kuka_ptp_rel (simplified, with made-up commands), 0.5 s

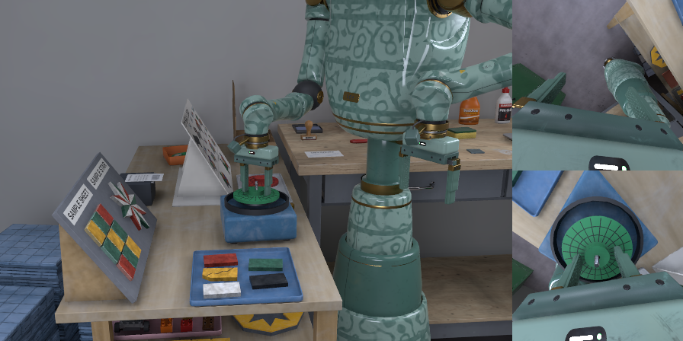R joints 15 -5 -22 81 141 116 -42, 395 -91 121, 1 0 -100, 43 -90 0, 58. L joints 15 76 -47 121 85 -84 68, 280 374 220, 0 0 -100, 0 -100 0, 110. Torso joints 564. Base. Camera 1246 1110 622, -55 -78 -29, -81 58 -1

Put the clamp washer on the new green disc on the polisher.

R: PTP_REL {A1 -2.21, A2 10.49, A3 -5.99, A4 17.54, A5 -0.12, A6 16.50, A7 -13.34}
L: PTP_REL {A1 -0.02, A2 0.03, A3 -0.01, A4 0.08, A5 -0.04, A6 0.01, A7 0.06}
